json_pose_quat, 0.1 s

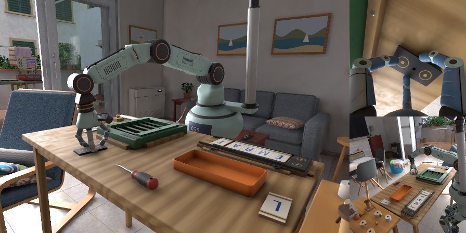R 604 -125 9, -16 2 -99, 98 -11 -16, 53, tips 0 -29 137, 34 16 139, -33 16 139. Base. Camera 1058 636 319, -76 -61 -21, -63 78 3
{"arm": {"position": [0.604, -0.125, 0.009], "rotation": [0.061, -0.745, -0.663, 0.051], "gripper": 0.053, "thumb": [0.000, -0.029, 0.137], "index": [0.034, 0.016, 0.139], "middle": [-0.033, 0.016, 0.139]}, "base": [0.000, 0.000, 0.000]}

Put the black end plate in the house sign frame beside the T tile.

{"arm": {"position": [0.602, -0.124, 0.013], "rotation": [0.065, -0.744, -0.662, 0.056], "gripper": 0.037, "thumb": [0.000, -0.030, 0.137], "index": [0.023, 0.013, 0.138], "middle": [-0.023, 0.013, 0.137]}}
